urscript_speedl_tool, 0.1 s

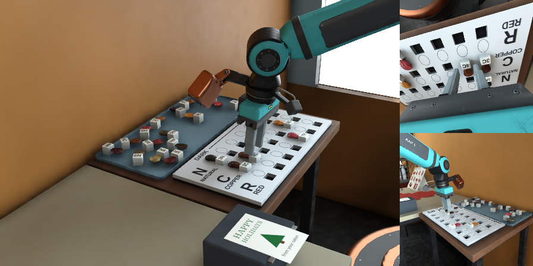R 106 537 961, -10 99 6, -54 0 -84, 33. Base. Camera 589, -1 46 89, 100 3 0

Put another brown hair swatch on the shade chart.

speedl(in_tool([-0.181, -0.003, 0.012, -0.01, -0.17, -0.05]), a=5)
rq_move(179)
set_base([0.000, 0.000, 0.00])
